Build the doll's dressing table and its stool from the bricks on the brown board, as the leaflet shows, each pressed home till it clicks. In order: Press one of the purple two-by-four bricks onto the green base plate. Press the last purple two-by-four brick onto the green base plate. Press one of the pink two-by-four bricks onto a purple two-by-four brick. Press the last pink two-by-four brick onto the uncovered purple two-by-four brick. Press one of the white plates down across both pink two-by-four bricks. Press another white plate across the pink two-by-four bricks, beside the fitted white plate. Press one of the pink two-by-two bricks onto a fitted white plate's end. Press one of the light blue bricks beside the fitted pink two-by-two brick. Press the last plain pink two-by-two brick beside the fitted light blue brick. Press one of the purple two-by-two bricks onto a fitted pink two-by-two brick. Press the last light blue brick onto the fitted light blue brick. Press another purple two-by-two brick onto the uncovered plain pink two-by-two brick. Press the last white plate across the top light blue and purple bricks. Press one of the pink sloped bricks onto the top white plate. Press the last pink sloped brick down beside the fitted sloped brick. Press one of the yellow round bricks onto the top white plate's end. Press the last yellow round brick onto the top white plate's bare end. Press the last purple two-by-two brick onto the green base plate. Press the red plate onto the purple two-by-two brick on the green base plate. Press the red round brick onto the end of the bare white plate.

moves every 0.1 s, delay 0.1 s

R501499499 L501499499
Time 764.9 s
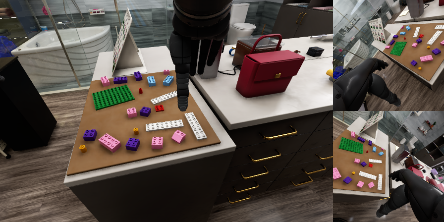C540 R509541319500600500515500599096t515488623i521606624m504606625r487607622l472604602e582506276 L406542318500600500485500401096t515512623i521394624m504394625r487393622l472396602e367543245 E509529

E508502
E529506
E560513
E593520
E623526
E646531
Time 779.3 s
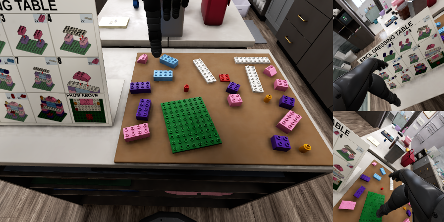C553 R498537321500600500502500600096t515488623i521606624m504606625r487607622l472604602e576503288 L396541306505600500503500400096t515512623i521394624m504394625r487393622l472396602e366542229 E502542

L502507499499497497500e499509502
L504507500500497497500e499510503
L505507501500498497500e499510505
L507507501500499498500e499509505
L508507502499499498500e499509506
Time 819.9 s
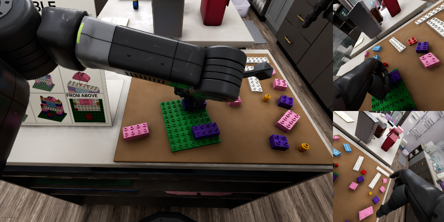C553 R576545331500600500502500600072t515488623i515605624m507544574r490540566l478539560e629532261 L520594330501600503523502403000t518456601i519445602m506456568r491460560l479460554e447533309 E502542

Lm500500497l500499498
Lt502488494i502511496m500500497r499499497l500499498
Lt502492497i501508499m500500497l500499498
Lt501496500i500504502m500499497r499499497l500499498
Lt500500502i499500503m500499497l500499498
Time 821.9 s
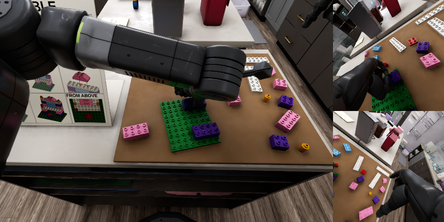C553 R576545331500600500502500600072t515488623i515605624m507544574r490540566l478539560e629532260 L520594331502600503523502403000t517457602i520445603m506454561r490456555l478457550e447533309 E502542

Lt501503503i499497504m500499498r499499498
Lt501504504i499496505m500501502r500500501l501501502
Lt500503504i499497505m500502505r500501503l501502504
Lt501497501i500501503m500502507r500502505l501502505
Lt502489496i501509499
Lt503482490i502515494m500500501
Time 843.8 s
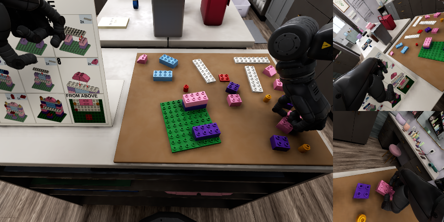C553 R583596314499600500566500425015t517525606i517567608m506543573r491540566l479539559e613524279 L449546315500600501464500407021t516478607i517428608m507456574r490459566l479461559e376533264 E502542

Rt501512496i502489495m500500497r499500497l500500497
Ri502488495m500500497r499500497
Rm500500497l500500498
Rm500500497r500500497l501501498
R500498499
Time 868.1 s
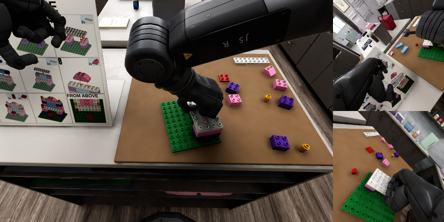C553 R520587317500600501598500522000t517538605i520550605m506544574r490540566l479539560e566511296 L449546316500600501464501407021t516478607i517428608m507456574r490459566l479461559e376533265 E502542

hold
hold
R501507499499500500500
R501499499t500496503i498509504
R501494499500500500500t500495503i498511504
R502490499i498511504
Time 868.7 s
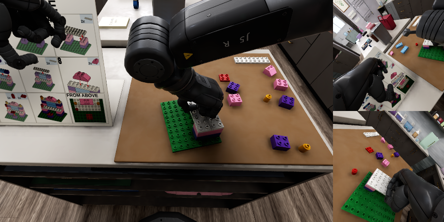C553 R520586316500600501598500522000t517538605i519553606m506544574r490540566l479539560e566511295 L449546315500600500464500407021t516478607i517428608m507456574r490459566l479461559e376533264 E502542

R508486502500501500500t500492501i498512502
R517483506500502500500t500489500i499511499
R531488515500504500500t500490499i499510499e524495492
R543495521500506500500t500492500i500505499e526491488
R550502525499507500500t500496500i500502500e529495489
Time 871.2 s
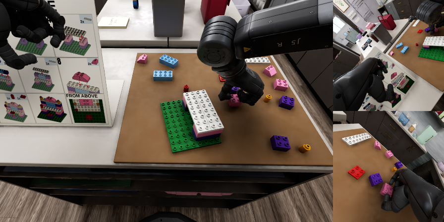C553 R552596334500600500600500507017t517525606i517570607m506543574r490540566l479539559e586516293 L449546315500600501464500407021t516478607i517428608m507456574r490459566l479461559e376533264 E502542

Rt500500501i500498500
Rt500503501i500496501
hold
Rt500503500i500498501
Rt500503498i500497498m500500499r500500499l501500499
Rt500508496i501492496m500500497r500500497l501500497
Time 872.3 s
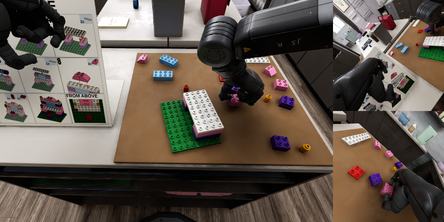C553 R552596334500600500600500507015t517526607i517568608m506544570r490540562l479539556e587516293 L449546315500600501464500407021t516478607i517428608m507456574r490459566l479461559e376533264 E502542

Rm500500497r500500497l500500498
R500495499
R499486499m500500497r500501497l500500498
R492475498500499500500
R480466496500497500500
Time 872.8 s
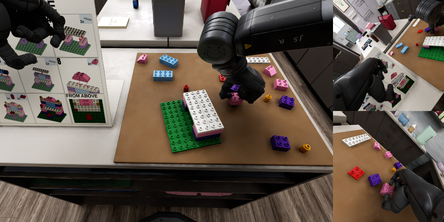C553 R552593334500600500600500507015t517526607i517568608m506544565r490541558l479540553e586515293 L449546315500600500464500407021t516478607i517428608m507456574r490459566l479461559e376533264 E502542

R467464495500494500500m500501498r500501499l500501499e476481497
R457467494500493500500
R453475493500492500500
R454483492500493500500r499501499l500501499
R463493494500494501500
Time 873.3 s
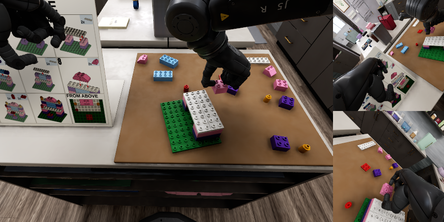C553 R534579331501600500598500517015t517526607i517568608m506545563r490542557l478541552e576508292 L449546315500600501464501407021t516478607i517428608m507456574r490459566l479461559e376533264 E502542

R477505496500496501500
R490510498
R498508499
R501502499
hold
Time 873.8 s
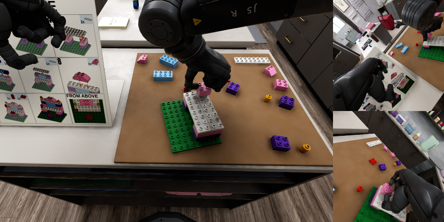C553 R525580330500600500598500522015t517526607i517568608m506545563r490542556l478541551e568509294 L449546315500600500464500407021t516478607i517428608m507456574r490459566l479461559e376533264 E502542

hold
R501501499501500501500
R501503500502500502500
R502504500
R502504499t501515494i502486493r500501499
R501505499t502516494i503485493
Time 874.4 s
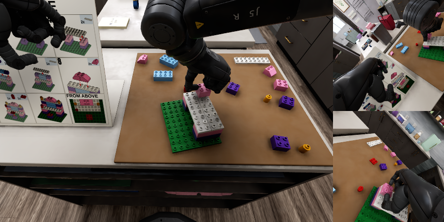C553 R525582330498600501598501522015t517526607i517568608m506545563r490542556l478541551e569509294 L449546315500600501464501407021t516478607i517428608m507456574r490459566l479461559e376533264 E502542

R500507499t502517493
R500509499i503484493
R501511499
R501510499
hold
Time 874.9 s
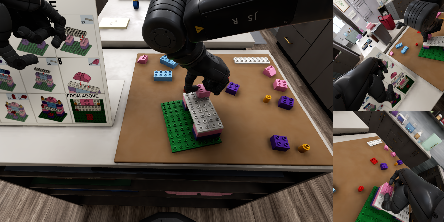C553 R525583331498600502598501522016t517525606i518568607m506545563r490543556l478541551e569510295 L449546316500600501464501407021t516478607i517428608m507456574r490459566l479461559e376533265 E502542

hold
R501500500500500500500t501515495i502485494
R501492499501500500500t500514495i502487495e499494496
R501491498t500513495i502488495e499494496
R501494497501499500500t500511496i502489496e498495497
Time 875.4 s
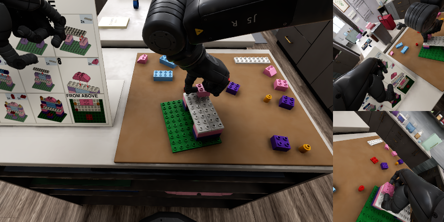C553 R525583330498600502598501522016t518525607i517568608m506545563r490543556l478541551e569510294 L449546315500600500464500407021t516478607i517428608m507456574r490459566l479461559e376533264 E502542

Rt500510496i501490496
Rt500509497i501491497
R501501499i501492497
R501503499t501510496i502490496r500500501
R501506499t501516494i503485493m500500501l500500501
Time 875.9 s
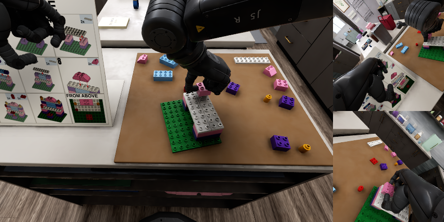C553 R525582330498600503597501523016t517526607i517568608m506545563r490543556l478541551e569508293 L449546315500600501464501407021t516478607i517428608m507456574r490459566l479461559e376533264 E502542

R501508499t502520492i504482491
R501509499m500501500
R501509499t502520491i503481490m500500499r500500499l501500500
R501509500
hold
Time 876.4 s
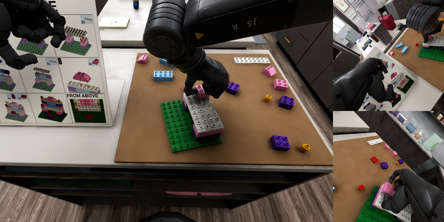C553 R525585330498600503597501522015t518526606i521568608m506545563r490543557l478541552e569510295 L449546315500600501464501407021t516478607i517428608m507456574r490459566l479461559e376533264 E502542

hold
R501502500t501510497i499489496
R501500499500500500500t499500500i500499500
R501499499t500499500i500501500
Rt500498500i501502500
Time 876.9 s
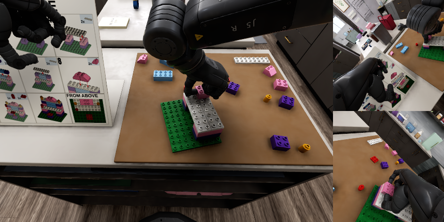C553 R525585330498600503598501521016t517525606i521568608m506545563r490543556l478541551e569510295 L449546315500600500464500407021t516478607i517428608m507456574r490459566l479461559e376533264 E502542

R501498499t500497500i500502500
R501495499501499500500t500497500i500502500
R499485503501498500500i500502500
R497477509500495500500i499502500m500499504r500498502l500499502
R490478525499490500500t499500500i497501500m500499506r500498506l500498505
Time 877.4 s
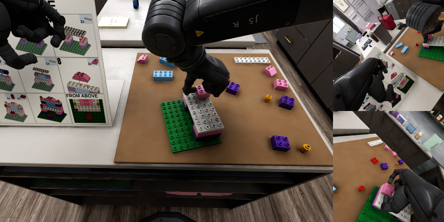C553 R525582330498600504597501523021t518522606i521571608m506545563r490543556l478541551e569509294 L449546315500600501464500407021t516478607i517428608m507456574r490459566l479461559e376533264 E502542

R483486540499483500500m500500506r500500505l500499504
R479497550499479499500i497500500m500500506r500499503
R478502553500478499500m500500505r500500502l501500502
R478506553500478499500m500500504r500500502e474518512
R478506553501478500500i499500500r500501503l500500502
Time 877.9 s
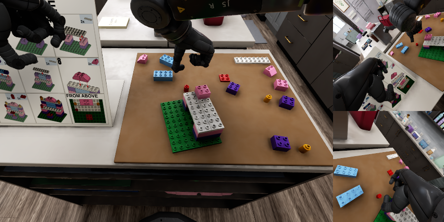C553 R516579351499600501587501550021t517522606i517572608m506544572r490541562l478540556e562512297 L449546315500600500465500407021t516478607i517428608m507456574r490459566l479461559e376533264 E502542

R478507553501478500500r500500502l500500502e476526513
R478508552501478500500m500500501r500500502e478539517 Le500500500
R479512549501479499500e479547518
R482516543501482499500r500499501l501500501e479548514
R489520528501488500500r500499501e485540511
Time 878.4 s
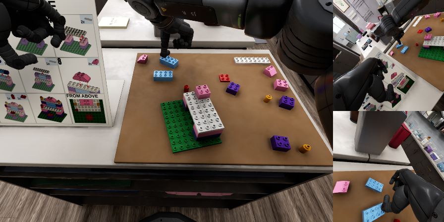C553 R505583375500600500564500577021t517522606i517572608m506544574r490541565l478540559e551527303 L449546315500600501464500407021t516478607i517428608m507456574r490459566l479461559e376533264 E502542

R494518514501494500500l500499501e491528506
R499512504e498517503
R500504500
hold
hold
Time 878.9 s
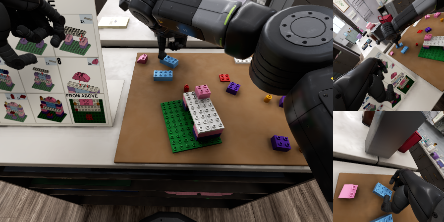C553 R503589381500600500558499582021t517522606i517572608m506544574r490540566l478539560e547539306 L449546315500600501464501407021t516478607i517428608m507456574r490459566l479461559e376533264 E502542

hold
R501504500500499501500
R501510500
R502515500e502516503
R501515499e500520504
R501511499t500503500i500497499m500500499l501500499e500518503
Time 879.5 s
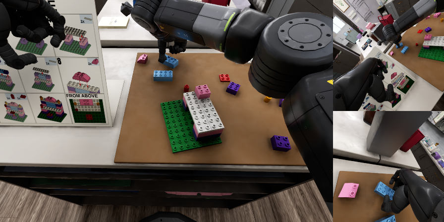C553 R503593381500600500557500582021t517522606i517572608m506544574r490540566l478539560e548541306 L449546315500600501464501407021t516478607i517428608m507456574r490459566l479461559e376533264 E502542

R501505499500500500500t500502500i500499500m500499500l501500500e499510501
Rt500503500i500497499m500500499r500500499l501500499e499505500
Rt500500501i500501500m500500501r500500501l500501500
Rt500499500r500500501
Rt500501500i500498501
Rt501504500i501496501
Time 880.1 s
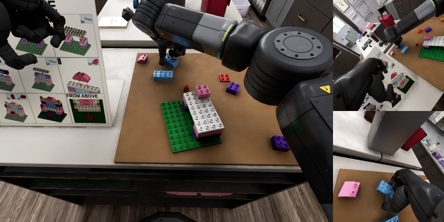C553 R503596381500600500557500582018t517524606i517571607m506544575r490540567l479539559e549546307 L449546315500600501464501407021t516478607i517428608m507456574r490459566l479461559e376533264 E502542

Ri501495500l500499500
Rt501504500i501495500r500500499
Rt500501499i500497499m500500499
Rt500506497i500493497m500500497r500500497l500501498
Rt501510496i502490495r500500497l501500497
Rt501511496i502490495m500500497r500500497l501501497
Rt501513495i502488495m500500497r500500497l501501497
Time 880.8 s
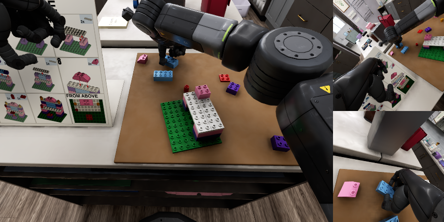C553 R503596381500600500557500582015t517525607i517567608m506544572r490540564l478539558e549546307 L449546315500600501464500407021t516478607i517428608m507456574r490459566l479461559e376533264 E502542

Rm500500497r500500497
Rm500500497r500500497l500500498
Rm500500497r500500497l500500498
hold
Rm500500497r500501497l500501498
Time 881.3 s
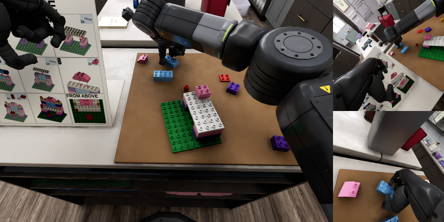C553 R503596381500600500557500582015t517525607i517567608m506544567r490540559l479540554e549546307 L449546315500600501464500407021t516478607i517428608m507456574r490459566l479461559e376533264 E502542

R502494497
R503486493500502501500m500500497l500501498
R507475484500505501500
R512468470500510500500m500501498r499501499l500501499
R517465458500513500500
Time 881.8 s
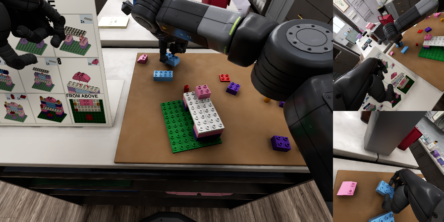C553 R504590378499600500560500580015t517525607i517567608m506544564r490541557l478541551e551543307 L449546315500600500464500407021t516478607i517428608m507456574r490459566l479461559e376533264 E502542

R520465451500515500500
R521466449499516500500r500502499e526470492
R520467449499516500500e520461488
R520467449499517500500e517452481
R521467448499517500500e513447477
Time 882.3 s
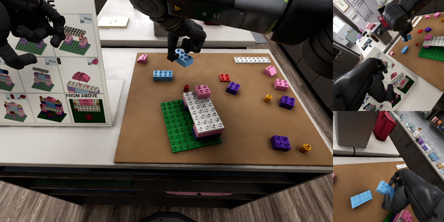C553 R512576358499600501576500565016t517525607i517567608m506545563r490543556l478542551e564530304 L449546315500600500464500407021t516478607i517428608m507456574r490459566l479461559e376533264 E502542

R521468448499517500500e512447472
R521467448499517500500e508446467 L501498499500500500500
R521470447498517500500e507448463
R522473447498517500500e506452460
R520490451499516500500e508467469 L501499499
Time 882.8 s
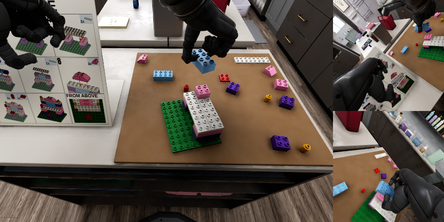C553 R523560332499600501592500539016t517525607i517567608m506545563r490543556l478542551e570505291 L449546315500600500464500407021t516478607i517428608m507456574r490459566l479461559e376533264 E502542

R517516458499514500500e509488486
R511539473499510500500e505506504
R506551487e500515514
R502547496e496516516
R501537498499500500500e495514514
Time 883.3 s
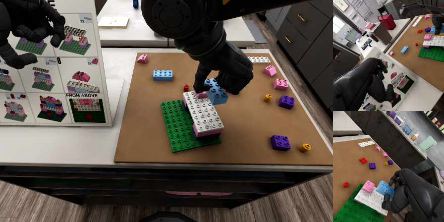C553 R528572318499600501597500523016t517525607i517567608m506545563r490543556l478542551e574499285 L449546315500600500464500407021t516478607i517428608m507456574r490459566l479461559e376533264 E502542

R500521498
R501509498
hold
hold
R500500501501500501500
R499502502502500501500
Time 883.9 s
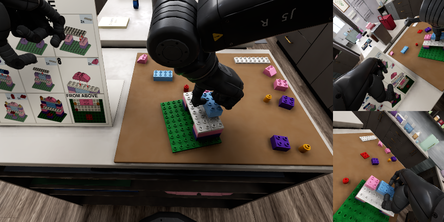C553 R528580318499600500597501523016t517525607i517567608m506545563r490543556l478542551e572503289 L449546315500600500464500407021t516478607i517428608m507456574r490459566l479461559e376533264 E502542

R500502502
R501501501
R501501500
R501503499t501515493i503486493
R501505499t502523489i504479488m500500501r500500501
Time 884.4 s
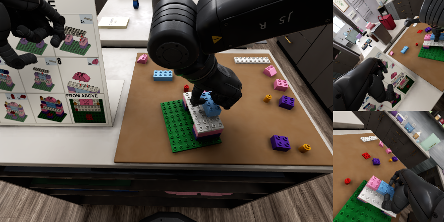C553 R528582319499600502597501523016t517525607i517567608m506545563r490543556l478542551e572504289 L449546315500600500464500407021t516478607i517428608m507456574r490459566l479461559e376533264 E502542

R501507499t503525487i505477486
R501509500t502526487i503476486
R501512500m500500499
R501515499r500500499
R501516500
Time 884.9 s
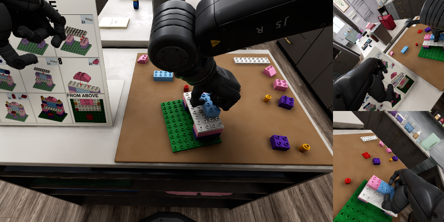C553 R528583319499600503597501523015t517526606i519567608m506545563r490543556l478542551e572505291 L449546315500600500464500407021t516478607i517428608m507456574r490459566l479461559e376534265 E502542

R501515500
hold
hold
hold
R501512500
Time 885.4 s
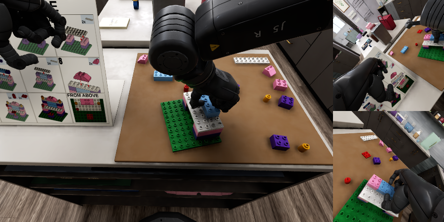C553 R528584319499600503597501523016t517525606i520568606m506545563r490543556l478542551e572505291 L449546316500600500464500407021t516478607i517428608m507456574r490459566l479461559e376534265 E502542

R501507500499500500500t501514495i500487495
R501501499500500500500t501500500i500499500
R501497499t500499500i500501500
Rt501498500
R501497499t500497500i501502500
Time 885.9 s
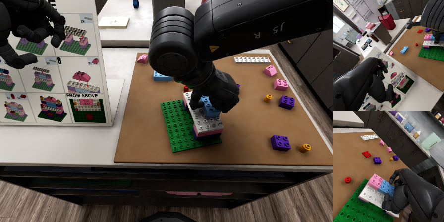C553 R528584318499600503597501523016t517525606i519568607m506545563r490543556l478542551e572505290 L449546315500600500464500407021t516478607i517428608m507456574r490459566l479461559e376533264 E502542

R501496499i500501500
R503490500i500501500
R507481502500502500500i499501500m500499504r500499502l500499501
R519478508500505500500i498502501m500498507r500498506l501498505e514492490
R536484516500509500500m500499509r500499505l500498504e523497491
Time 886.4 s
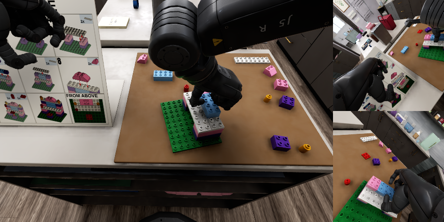C553 R529581319499600503597501522020t517522606i519570607m506544563r490543556l478542551e573504289 L449545315500600500464500407021t516478607i517428608m507456574r490459566l479461559e376533264 E502542

R549495523500512500500i498501501r500499503l501498504e530505494
R554504526499513500500m500501505r500498504l500499504e531512498
R554509527499513500500l501499504e528514499
R554509526499513499500m500500502l500500503e525514499
R553509526500513499500r500500502e521514500
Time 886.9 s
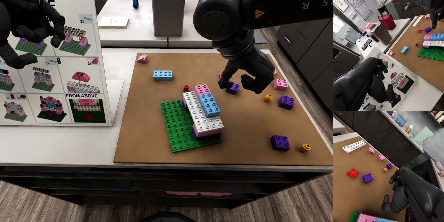C553 R547578328499600502600501506020t517522606i517572608m506544573r490540563l478539557e586506287 L449546315500600500464500407021t516478607i517428608m507456574r490459566l479461559e376533264 E502542

R553509525500513499500e519515501
R553510526500513500500r500501501e516515502
R553510526500513500500
R552511526500512500500
R549511524500512500500
